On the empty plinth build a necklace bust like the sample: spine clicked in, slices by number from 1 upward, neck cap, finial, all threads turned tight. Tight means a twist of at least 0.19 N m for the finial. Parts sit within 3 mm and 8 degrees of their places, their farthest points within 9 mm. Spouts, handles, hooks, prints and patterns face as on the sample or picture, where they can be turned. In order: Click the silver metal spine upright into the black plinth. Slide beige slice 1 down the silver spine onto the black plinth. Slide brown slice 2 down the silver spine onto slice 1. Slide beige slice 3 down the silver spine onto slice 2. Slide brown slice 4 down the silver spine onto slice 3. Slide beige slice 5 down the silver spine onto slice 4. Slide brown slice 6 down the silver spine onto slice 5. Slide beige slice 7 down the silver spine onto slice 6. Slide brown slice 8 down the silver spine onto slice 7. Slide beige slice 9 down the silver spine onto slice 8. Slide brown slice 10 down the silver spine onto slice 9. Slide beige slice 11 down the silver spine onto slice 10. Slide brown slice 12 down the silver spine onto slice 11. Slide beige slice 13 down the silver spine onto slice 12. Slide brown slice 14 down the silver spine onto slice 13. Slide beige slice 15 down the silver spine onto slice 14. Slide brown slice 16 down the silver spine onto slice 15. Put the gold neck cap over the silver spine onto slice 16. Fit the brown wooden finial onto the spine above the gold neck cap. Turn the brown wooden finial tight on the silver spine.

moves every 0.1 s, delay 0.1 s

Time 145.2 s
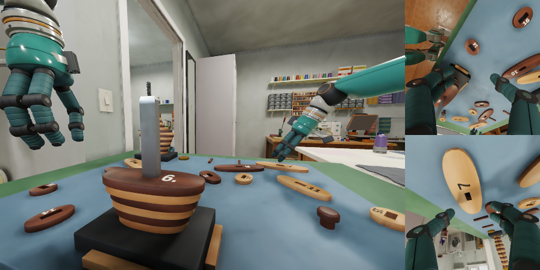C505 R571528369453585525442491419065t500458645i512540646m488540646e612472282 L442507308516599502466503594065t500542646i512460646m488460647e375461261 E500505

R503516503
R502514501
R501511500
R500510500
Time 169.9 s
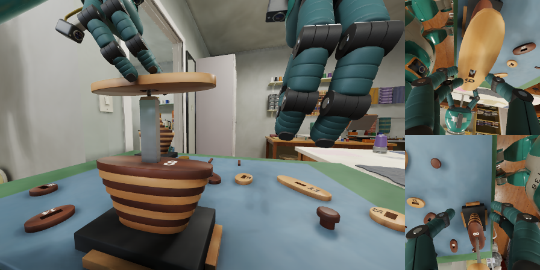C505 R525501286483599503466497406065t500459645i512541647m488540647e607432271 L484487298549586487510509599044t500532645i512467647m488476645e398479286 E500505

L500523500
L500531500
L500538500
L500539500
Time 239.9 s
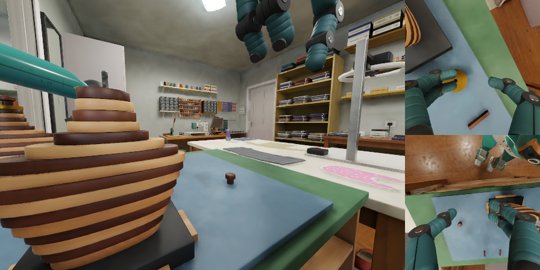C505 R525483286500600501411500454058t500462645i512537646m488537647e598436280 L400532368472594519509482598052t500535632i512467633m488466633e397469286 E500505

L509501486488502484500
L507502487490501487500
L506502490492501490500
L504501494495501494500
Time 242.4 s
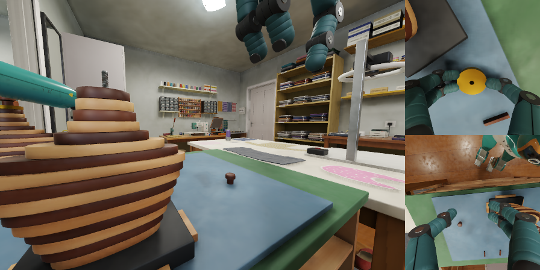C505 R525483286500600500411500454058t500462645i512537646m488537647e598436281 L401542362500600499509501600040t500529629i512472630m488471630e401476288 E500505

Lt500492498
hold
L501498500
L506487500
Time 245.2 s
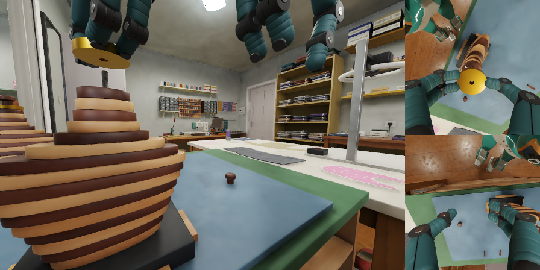C505 R525483286500600500411500454058t500462645i512537646m488537647e598436280 L475485289500600500418500557039t500528629i512473630m488472631e401435277 E500505

Lm500506498
hold
L501502501
L501504500500500499500
L500505500
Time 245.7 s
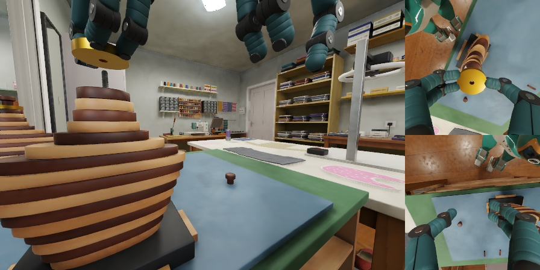C505 R525483286500600501411500454058t500462645i512537646m488537647e598436280 L475485289500600499418501558039t500528629i512473630m488472631e401435277 E500505

L500504500
L500504500
L500505500
L500506500
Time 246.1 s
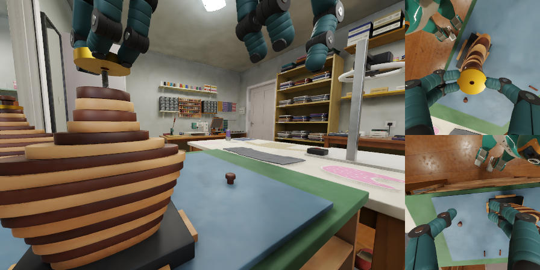C505 R525483286500600500411500454058t500462645i512537646m488537647e598436280 L475487289501600500418501558039t500528629i512473630m488472631e401436277 E500505

L500506500
L500506500
L500506500
L500505500
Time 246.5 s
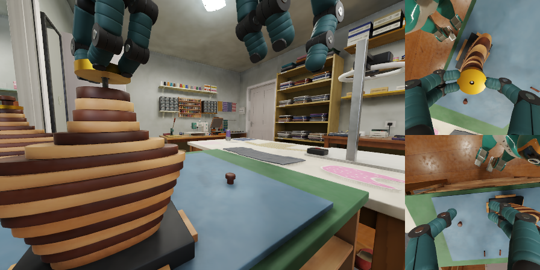C505 R525483286500600500411500454058t500462645i512537646m488537647e598436280 L475490289501600499418501558039t500528629i512473630m488472631e401437277 E500505

L500505500
L500505500
L500505500
hold
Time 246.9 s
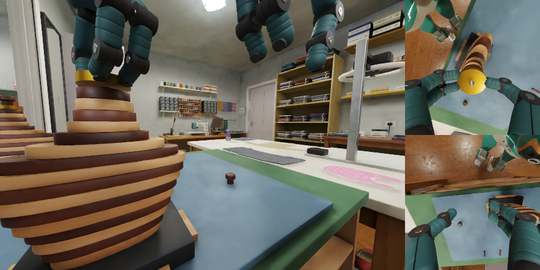C505 R525483286500600500411500454058t500462645i512537646m488537647e598436280 L475492289501600499418501558039t500528629i512473630m488472631e400438278 E500505

L500500500t500493497i500505499
Lt500492497m500507498
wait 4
Lt500493497m500506498
Lt500497499i500502499m500503499
Lt500501500i500499500m500499500
Lt500502500i500498500m500498500
Lt500503500i500497500m500497500
Lt500504501i500496500m500496501
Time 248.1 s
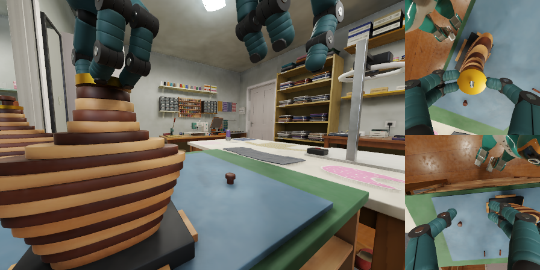C505 R525483286500600500411500454058t500462645i512537646m488537647e598436280 L475493289501600499418501558042t500530629i512472631m488470631e400438278 E500505

hold
Li500497501m500499501
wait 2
Lt500501501i500499501m500499501
Lt500507507i500493507m500493507
Lt500520514i500479514m500479514
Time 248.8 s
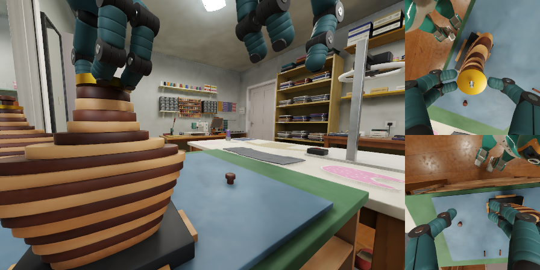C505 R525483286500600500411500454058t500462645i512537646m488537647e598436280 L475493289501600499418501558050t500534631i512467632m488467632e400438278 E500505

Lt500533514i500470514m500470514
Lt500532508i500468507m500468507
Li500480502
Lt500510499i500490500
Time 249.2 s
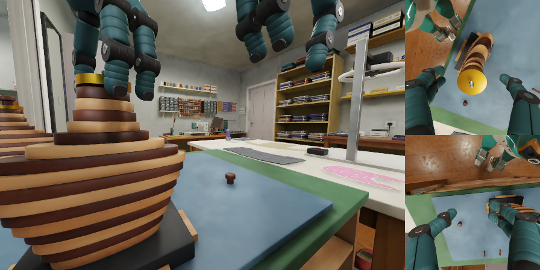C505 R525483286500600500411500454058t500462645i512537646m488537647e598436280 L475493289501600499418501558112t500565647i512436647m488436647e400438278 E500505

Li500497500m500497500
hold
L500496500t500494500i500506500m500507500
L500484500t500488500i500512500m500512500
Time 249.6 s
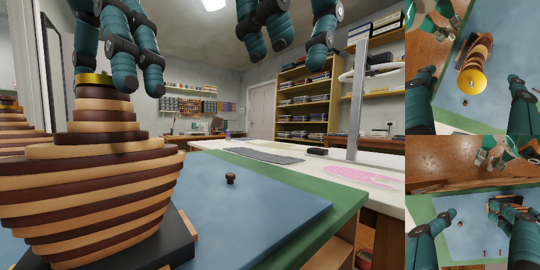C505 R525483286500600500411500454058t500462645i512537646m488537647e598436280 L475493289501600499418501558126t500575646i512426647m488426647e400438278 E500505

L502474502t500489500i500511500m500511500
L508471508t500491499i500510499m500511499
L516481518t500493500i500510500m500511500
L526505530t500494500i500511500m500511500
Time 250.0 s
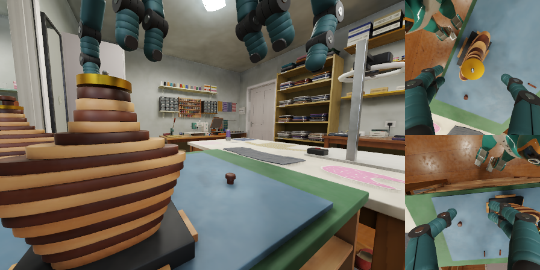C505 R525483286500600501411500454058t500462645i512537646m488537647e598436281 L477482291501600499418501558103t500561646i512441647m488442647e403435278 E500505

L534527539500501501500t500494500i500512500m500512500
L537536542t500493500i500511500m500512500
L537537543501501500500t500493500i500511500m500512500
L537537543501501499500t500492500i500512500m500512500
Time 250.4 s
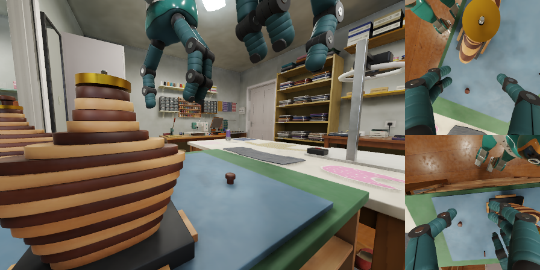C505 R525483286500600500411500454058t500462645i512537646m488537647e598436280 L491493307500600499419501558082t500553646i512454647m488456647e417439287 E500505

L537537542501501499500t500492500i500512500m500512500
L537537543t500491500i500512500m500512500
L536537542501501500500t500491500i500512500m500511500
L534537539t500491500i500505500m500505500
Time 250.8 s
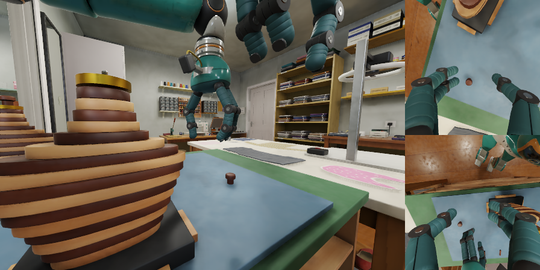C505 R525483286500600501411500454058t500462645i512537646m488537647e598436280 L506508326500600498420501559058t500544646i512468647m488469647e436450296 E500505

L530537534502501499500t500488500i500506500m500505500
L522534525t500488500
L513529516t500498500i500502500m500502500
L506518508t500496499i500505499m500505499
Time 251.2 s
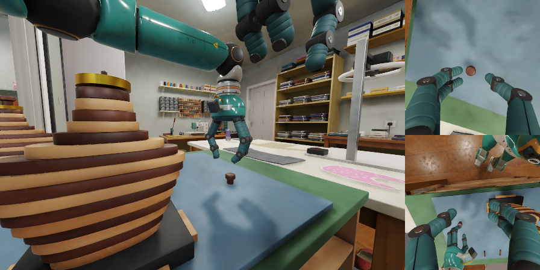C505 R525483286500600500411500454058t500462645i512537646m488537647e598436280 L517523338500600499420501560039t500531646i512475647m488475647e454461298 E500505

Lt500495500i500501500m500501500
L500501500t500492498i500504499m500504499
L500501500500500500500t500499500i500499500m500498500
Lt500499500
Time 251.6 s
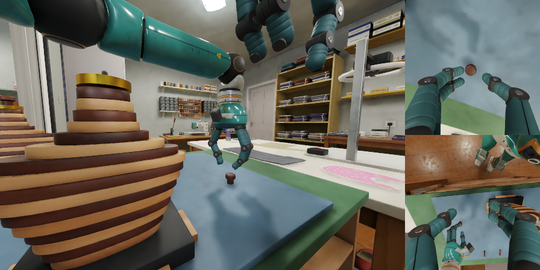C505 R525483286500600501411500454058t500462645i512537646m488537647e598436280 L518527340501600500420501560031t500525645i512477646m488478646e456464298 E500505

L500500500
L500502500
L501508500
L501515499
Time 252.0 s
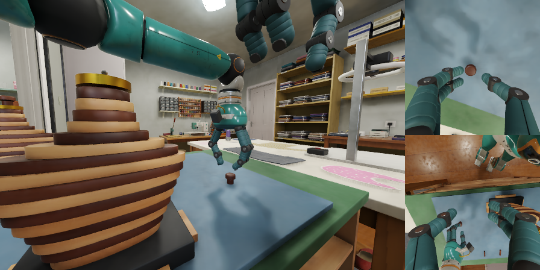C505 R525483286500600500411500454058t500462645i512537646m488537647e598436280 L518527340501600500420501560033t500526645i512476646m488476646e456464298 E500505

L501516499
L501514500
L500512500
L500510500
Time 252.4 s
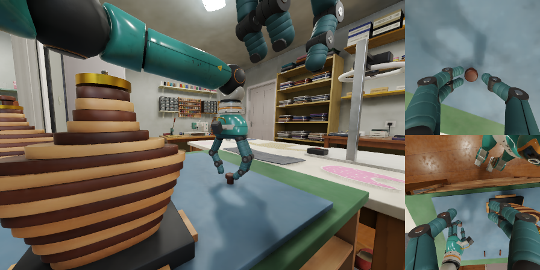C505 R525483286500600500411500454058t500462645i512537646m488537647e598436280 L519534340501600500420501560033t500526645i512476646m488476646e457467298 E500505

L500506500
hold
hold
Lt500495500i500505500m500504500
hold
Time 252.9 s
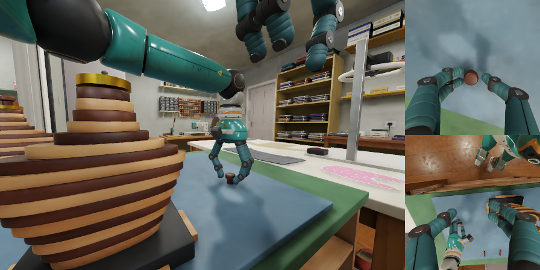C505 R525483286500600500411500454058t500462645i512537646m488537647e598436280 L519536339501600500420501560032t500525645i512476646m488476646e457469299 E500505

Lt500495500m500504500
Lt500495500i500505500m500504500
Lt500495500i500505500m500504500
Lt500498500i500505500m500504500
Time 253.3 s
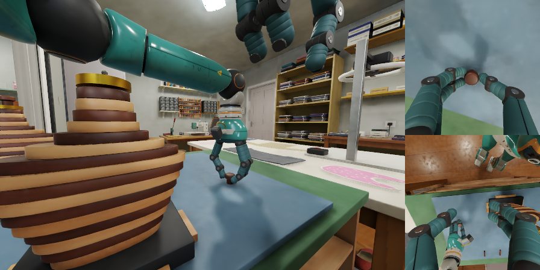C505 R525483286500600500411500454058t500462645i512537646m488537647e598436280 L519536339501600500420501560021t500519646i512482647m488480646e457469299 E500505

Lt500497498i500502499m500502499
Lt500491497i500505498m500505498
Lt500486494i500509496m500509496
Lt500486494i500510496
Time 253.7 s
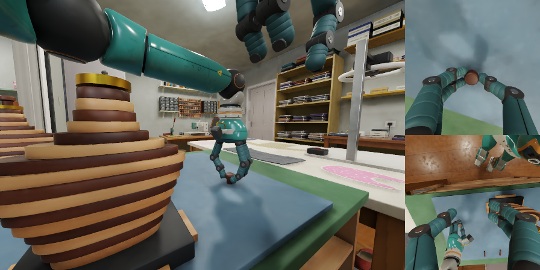C505 R525483286500600500411500454058t500462645i512537646m488537647e598436280 L519536339501600500420501560019t500518645i512483647m488481646e457469299 E500505

Li500511496m500510497
Lt500487495
Lm500511497
hold
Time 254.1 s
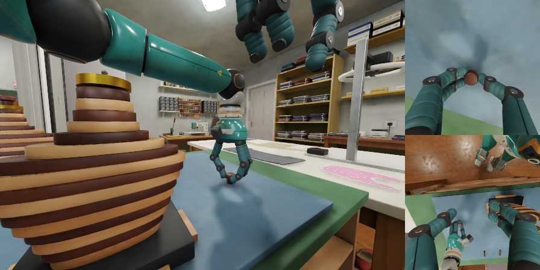C505 R525483286500600500411500454058t500462645i512537646m488537647e598436280 L519536339501600500420501560017t500517645i512483646m488482646e457469299 E500505

hold
L499484499
L498467497500499500500
L491455490500496500500
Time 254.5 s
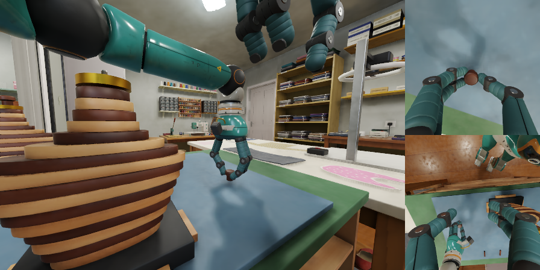C505 R525483286500600500411500454058t500462645i512537646m488537647e598436280 L519531339501600500420501560017t500517645i512483646m488482646e456467298 E500505

L483451481499494500500
L476448474499491500500e466462495
L473448469500489501500e463462491
L471447466500489501500e461465488
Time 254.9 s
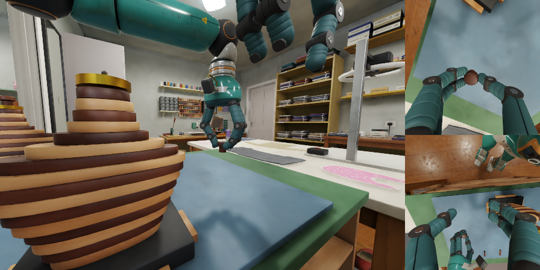C505 R525483286500600500411500454058t500462645i512537646m488537647e598436280 L511510331501600500414501551017t500517645i512483646m488482646e446454297 E500505

L471447466499489500500e465467486
L470448467499489500500
L470448466499488500500
L469453463499488500500
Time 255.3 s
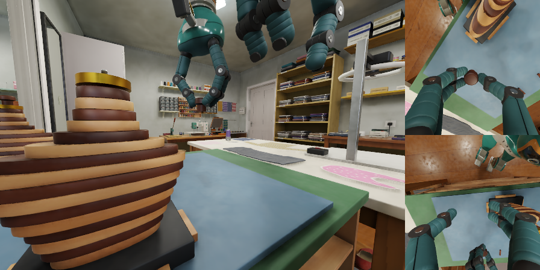C505 R525482286500600500411500454058t500462645i512537646m488537647e598436280 L499487316501600501407501537017t500517645i512483646m488482646e430439291 E500505

L466459461499488501500
L461474457499488501500e461480472
L460490454499489500500e456483467
L467506462499491500500e463492473
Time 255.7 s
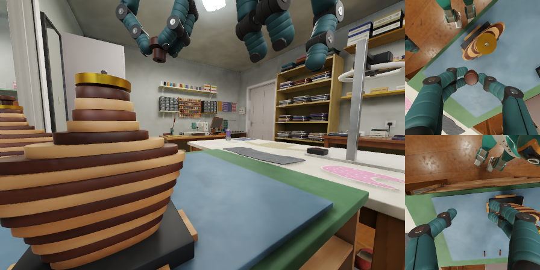C505 R525483286500600500411500454058t500462645i512537646m488537647e598436280 L483473298501600501402501520017t500517645i512483646m488482646e415429280 E500505

L478515474499494500500
L489514488
L497507497
L500503500
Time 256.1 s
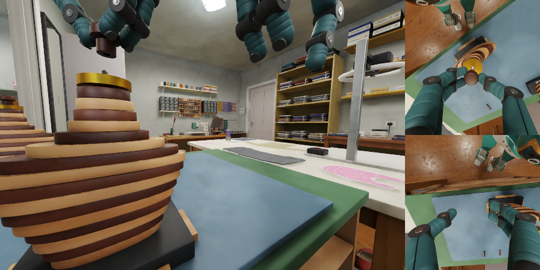C505 R525483286500600500411500454058t500462645i512537646m488537647e598436280 L475478289501600500401501513017t500517645i512483646m488482646e402428272 E500505

hold
L500500500
hold
hold
L500502500
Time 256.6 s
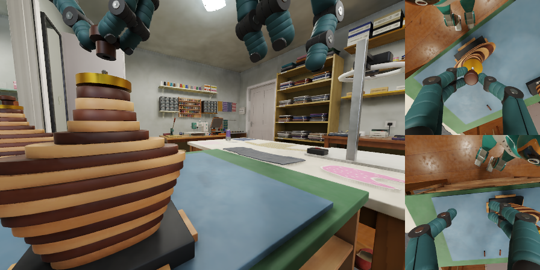C505 R525483286500600500411500454058t500462645i512537646m488537647e598436280 L475478289501600500401501513017t500517645i512483646m488482646e402428272 E500505

L499505499500500501500
L498506499
L499506500
L499505500
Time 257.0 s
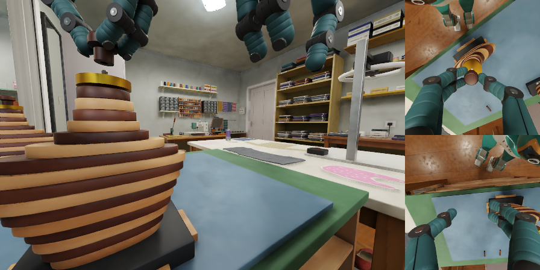C505 R525483286500600500411500454058t500462645i512537646m488537647e598436280 L475480289500600500401500513017t500517645i512483646m488482646e402428273 E500505

L500506500
L500506500
L500506500
L500505500
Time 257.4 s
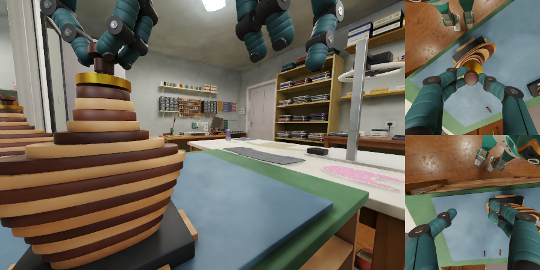C505 R525483286500600500411500454058t500462645i512537646m488537647e598436280 L475482289500600500401500513017t500517645i512483646m488482646e402429273 E500505

L500505500
hold
L500500500
hold
hold
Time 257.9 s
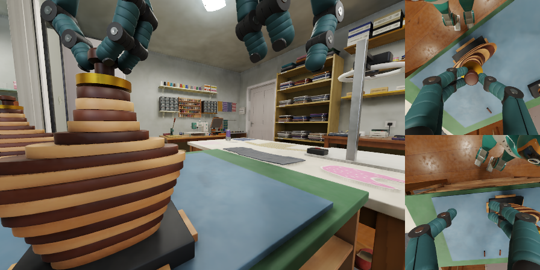C505 R525483286500600500411500454058t500462645i512537646m488537647e598436280 L475483289500600500401500513017t500517645i512484646m488482646e402430273 E500505

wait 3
L500500501500524500500
L500500501500549500500
L500500501500559500500
L501500501500560500500
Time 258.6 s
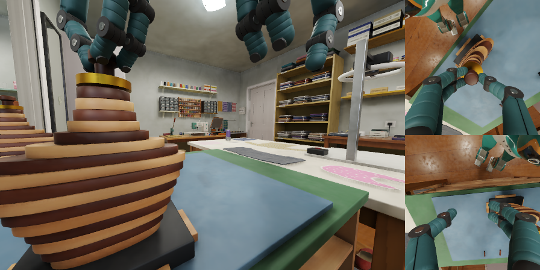C505 R525483286500600500411500454058t500462645i512537646m488537647e598436281 L475483289500600500411500545017t500517645i512484646m488482646e402432275 E500505

L501500501500560501500e502510508
L501500501500560500500
L501500501500559500500
L502500501500559500500
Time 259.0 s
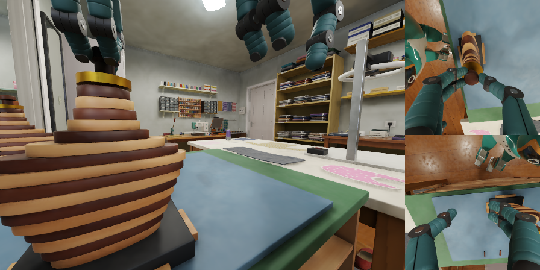C505 R525482286500600500411500454058t500462645i512537646m488537647e598436281 L475483289500600500479500598017t500518645i512484646m488482646e402437279 E500505

L502500500500559500500e504512509
L502500500500560500500
L502500500500560500500
L502500500500559500500
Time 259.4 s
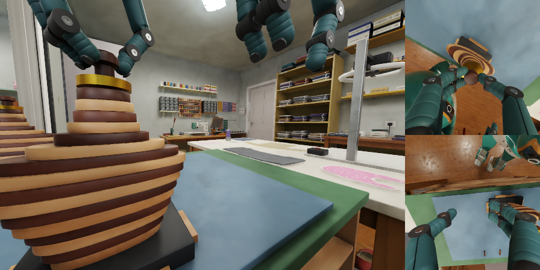C505 R525483285500600501411500454058t500462645i512537646m488537647e598436280 L475484289500600500562500579017t500517645i512484646m488482646e403444283 E500505

L502500499500559500500e504511507
L501500499500560500500t500488496m500511496e501501501
L501500499500561500500e501501501
L501500499500560500500e501499500
